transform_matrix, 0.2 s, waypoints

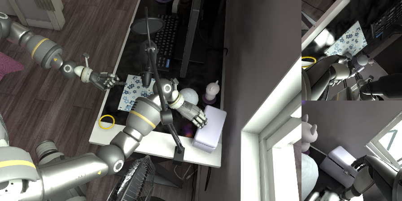R 771 -195 83, 13 -22 -97, 48 -84 26, 72, tips 12 -2 104, 18 82 105, 4 84 103, -10 81 102, -23 82 89. L 600 103 153, 66 -64 39, -26 30 92, 0, tips 28 -66 79, 24 -92 102, 4 -34 54, -8 -32 49, -19 -31 46. Camera 382 -459 957, 29 42 -86, 83 -56 0
right matrix: 0.868 0.478 0.133 0.771 0.496 -0.840 -0.219 -0.195 0.007 0.257 -0.966 0.083; gripper: 0.072; thumb: 0.012 -0.002 0.104; index: 0.018 0.082 0.105; middle: 0.004 0.084 0.103; ring: -0.010 0.081 0.102; little: -0.023 0.082 0.089
left matrix: 0.704 -0.259 0.661 0.600 0.709 0.300 -0.638 0.103 -0.033 0.918 0.395 0.153; gripper: 0.000; thumb: 0.028 -0.066 0.079; index: 0.024 -0.092 0.102; middle: 0.004 -0.034 0.054; ring: -0.008 -0.032 0.049; little: -0.019 -0.031 0.046

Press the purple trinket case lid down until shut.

right matrix: 0.871 0.480 0.106 0.771 0.491 -0.850 -0.191 -0.198 -0.002 0.218 -0.976 0.074; gripper: 0.068; index: 0.018 0.079 0.106; middle: 0.003 0.078 0.107; ring: -0.010 0.081 0.103
left matrix: 0.704 -0.259 0.661 0.602 0.709 0.299 -0.638 0.102 -0.033 0.918 0.394 0.153; thumb: 0.028 -0.065 0.080; index: 0.024 -0.091 0.103; ring: -0.008 -0.032 0.050; little: -0.018 -0.031 0.046
